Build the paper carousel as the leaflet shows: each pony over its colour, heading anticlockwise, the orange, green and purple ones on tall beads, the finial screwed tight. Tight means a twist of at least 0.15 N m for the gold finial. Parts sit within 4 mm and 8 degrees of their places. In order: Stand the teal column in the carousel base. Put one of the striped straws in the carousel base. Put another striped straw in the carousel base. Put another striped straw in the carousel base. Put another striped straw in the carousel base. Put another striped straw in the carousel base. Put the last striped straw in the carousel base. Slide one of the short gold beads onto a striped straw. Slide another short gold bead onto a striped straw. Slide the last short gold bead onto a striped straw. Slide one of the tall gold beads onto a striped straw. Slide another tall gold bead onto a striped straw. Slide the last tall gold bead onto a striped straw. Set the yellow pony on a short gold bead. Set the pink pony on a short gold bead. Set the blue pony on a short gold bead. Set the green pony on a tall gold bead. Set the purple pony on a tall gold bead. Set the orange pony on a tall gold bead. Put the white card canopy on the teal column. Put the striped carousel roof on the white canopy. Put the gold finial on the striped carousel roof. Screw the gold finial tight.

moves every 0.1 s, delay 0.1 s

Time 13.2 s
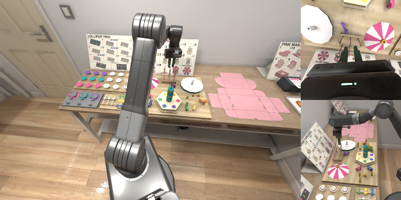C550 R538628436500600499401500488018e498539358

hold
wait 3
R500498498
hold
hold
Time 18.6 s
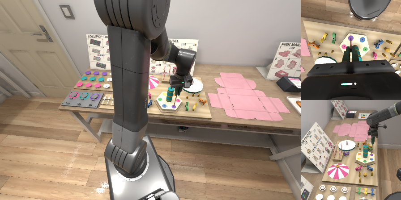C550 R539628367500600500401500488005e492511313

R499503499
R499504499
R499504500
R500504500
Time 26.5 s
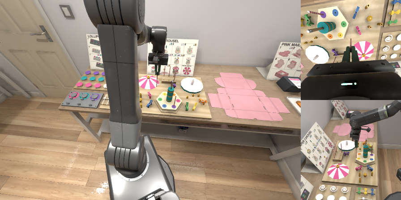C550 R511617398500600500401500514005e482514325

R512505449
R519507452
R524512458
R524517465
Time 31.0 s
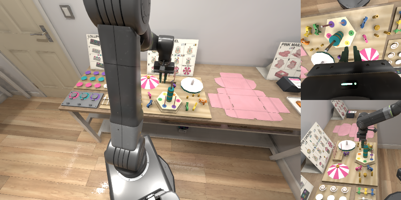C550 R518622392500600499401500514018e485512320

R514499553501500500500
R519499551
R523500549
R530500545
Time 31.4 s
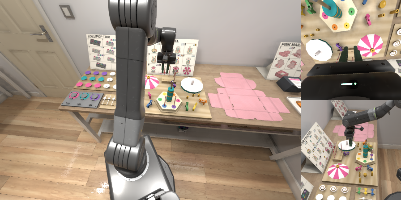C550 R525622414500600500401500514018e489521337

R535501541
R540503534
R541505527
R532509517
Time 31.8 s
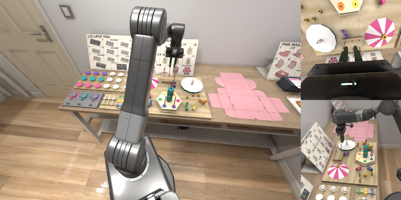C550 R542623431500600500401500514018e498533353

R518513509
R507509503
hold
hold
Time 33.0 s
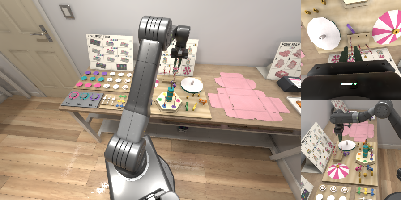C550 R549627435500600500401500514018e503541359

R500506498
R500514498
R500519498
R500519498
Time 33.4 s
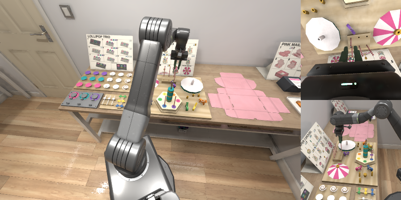C550 R549632435500600500401500514018e503542359

R499516498
R499510499
R499504499
hold
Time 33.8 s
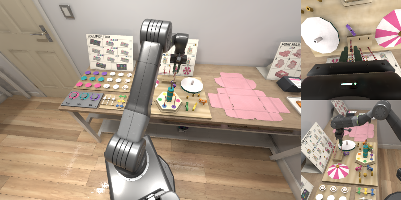C550 R549638435500600500401500514018e504544361

hold
R500499499500500500488
hold
hold
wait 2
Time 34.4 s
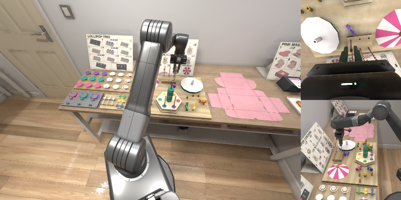C550 R549638435500600500401500514014e504544361

hold
R499497499
R499488499
R499478498
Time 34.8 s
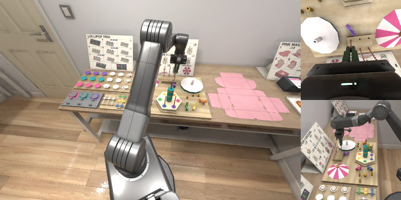C550 R549638435500600500401500514005e504544361

R498471496
R495468491
R488471479
R480477466
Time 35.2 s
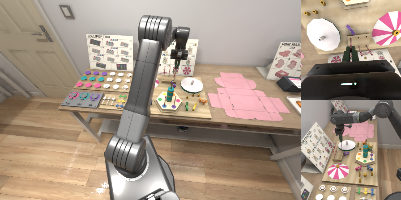C550 R548627433500600500401500514005e503539357

R474485458
R472492454
R471497452
R471500452
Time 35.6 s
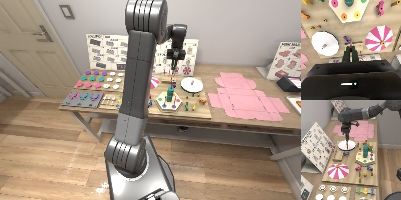C550 R538620417500600500401500514005e495525343

R471502452
R471504452
R472507454
R474511458
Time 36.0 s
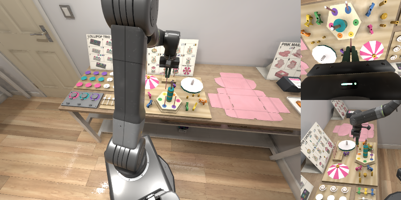C550 R525621397500600501401500514005e488515326

R481515469
R488515481
R495510492
hold
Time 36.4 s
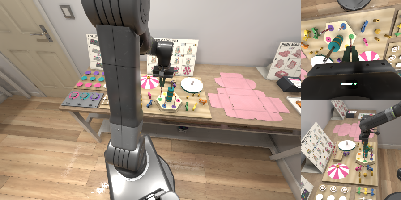C550 R517627384500600500401500514005e484511319

hold
hold
hold
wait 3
R499501499
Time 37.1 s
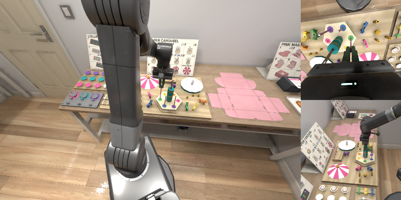C550 R517628383500600500401500514005e484511319

R499503499
R499504499
R500504499
R500504499
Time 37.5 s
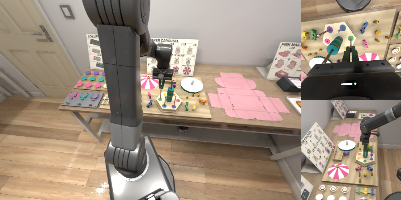C550 R516630383500600500401500514005e484512319

R500504499
R499504499
R499505500
R499505500
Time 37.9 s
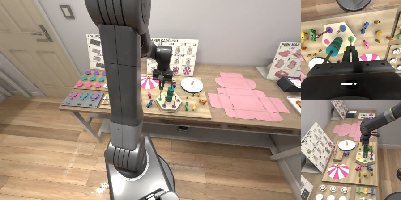C550 R517632383500600500401500514005e485512321

R500504499
R500504499
R499504499
R499505499
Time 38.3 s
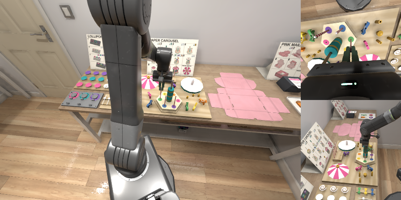C550 R517634383500600500401500514005e485513322

R499505499
R500503499500500500510
hold
hold
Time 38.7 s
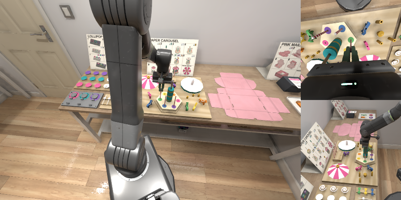C550 R517636383500600500401500514005e485513324

hold
hold
hold
hold
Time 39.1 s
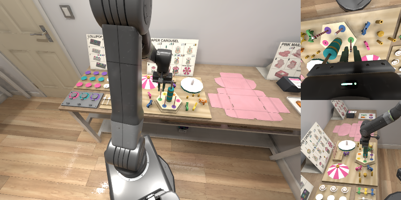C550 R517636383500600500401500514015e485513324

hold
R499489499
R499478500
R501471505
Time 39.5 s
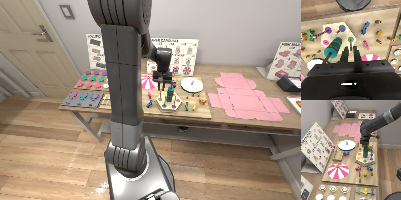C550 R516633383500600500401500514015e485513322

R504471513
R509476526
R513482537500500500503
R515489545
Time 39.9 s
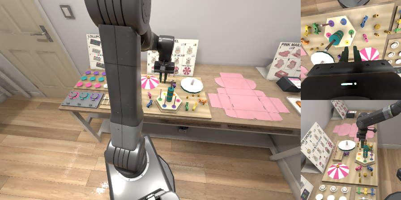C550 R520622392500600500401500514015e485512321

R515494547
R516497547
R516499547
R516501547
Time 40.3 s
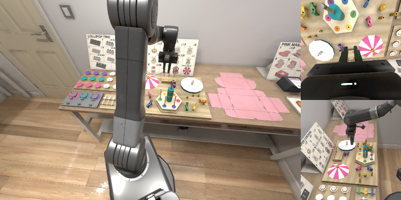C550 R527619412500600500401500514018e489519335

R515502547
R516503547
R516505546
R515509544
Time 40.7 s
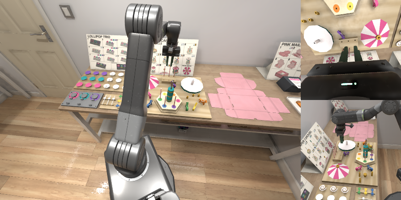C550 R534621432500600500401500514018e494531351

R513511540
R509513529
R506513516
R502507506
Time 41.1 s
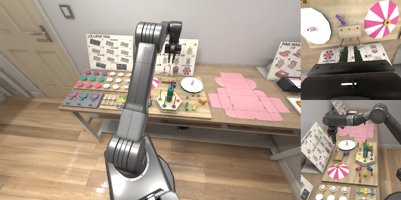C550 R539626447500600500401500514018e499547365

hold
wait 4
R500499498
hold
hold
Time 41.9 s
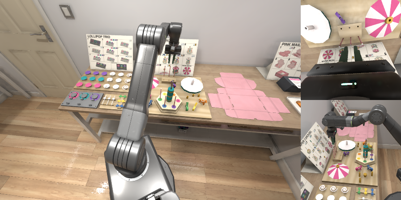C550 R540628448500600500401500514018e499549367

hold
R499506498
R500513497
R500518498
R500519498
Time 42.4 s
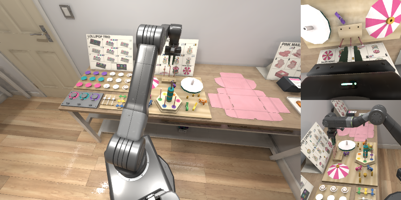C550 R540631448500600500401500514018e500550367

R499516499
R499510499
R499504499
hold
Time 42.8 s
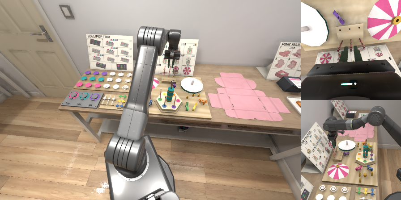C550 R540638448500600500401500514018e500551369

hold
R500499498500500500488
hold
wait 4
R499499499
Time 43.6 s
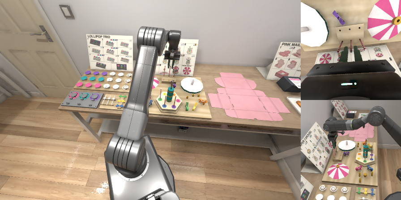C550 R540638448500600500401500514018e500552369

hold
hold
hold
R500493499
R500483499
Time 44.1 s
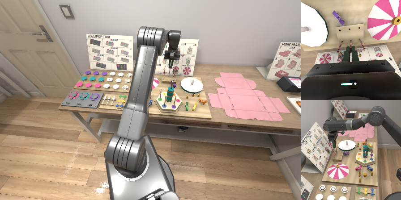C550 R540638448500600500401500514005e500552369

R500473497
R500465495
R501465485
R503469470
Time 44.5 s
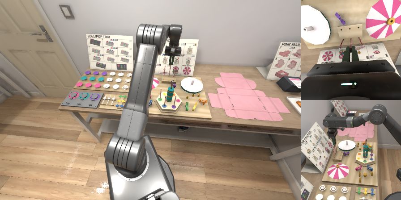C550 R540628447500600500401500514005e500548366

R505476457
R506484449
R507491445
R507495444
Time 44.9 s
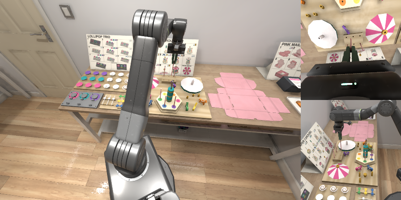C550 R542618431500600500401500514005e499534353

R507497444
R506499444
R507501444
R507504444
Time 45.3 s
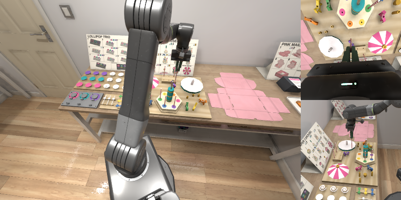C550 R545617407500600501401500514005e497521336

R506509447
R505516452
R504520463
R502522479
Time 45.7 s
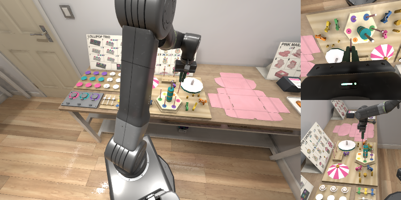C550 R547621385500600501401500514005e497515324

R501517491
R500508497
hold
hold
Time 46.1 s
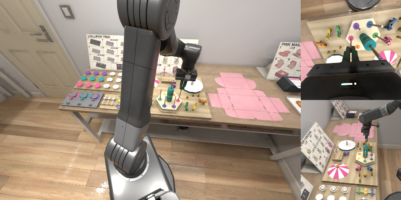C550 R548628379500600500401500514005e498515323

R499500500
R499502499
R499504499
R499505499
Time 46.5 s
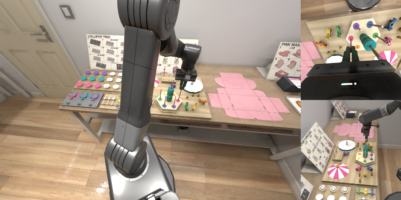C550 R548629379500600500401500514005e498515324

R499505500
R500504500
R500504499
R499504499
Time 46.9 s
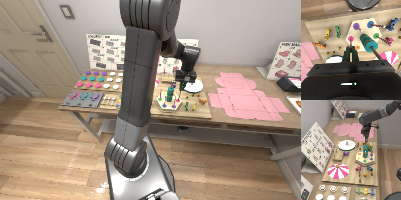C550 R548631379500600500401500514005e499516325

R499504499
R499504499
R499504499
R499505499
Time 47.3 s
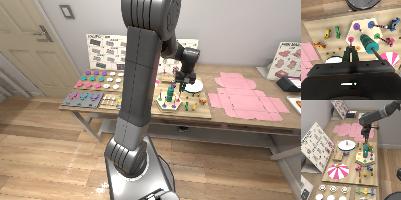C550 R548633379500600500401500514005e499517326

R500505499
R500504500
R499503500500500500510
hold
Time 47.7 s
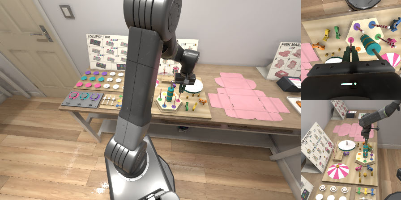C550 R548636379500600500401500514005e500517327

hold
hold
hold
hold
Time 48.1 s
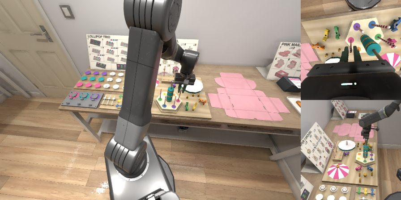C550 R548636379500600500401500514015e500518327

hold
R499488499
R499477500
R497470506
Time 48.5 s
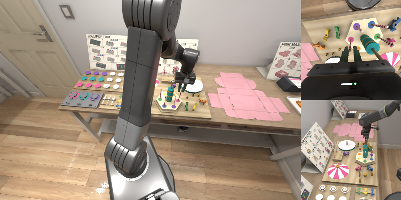C550 R548633379500600500401500514015e499517326

R495471514
R491476528
R488482541500500500503
R486489548
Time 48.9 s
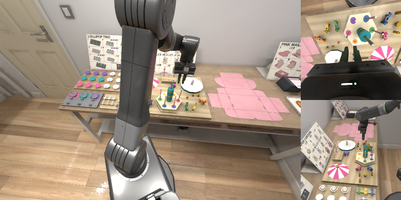C550 R546621389500600500401500514015e496515325

R485494550
R485498550
R485499549
R485501549
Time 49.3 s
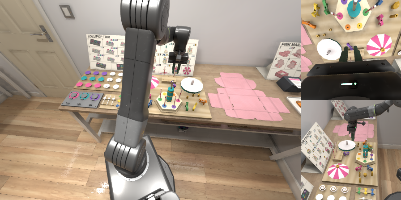C550 R540619410500600500401500514018e496521337

R485502549
R485504549
R485505549
R486508547
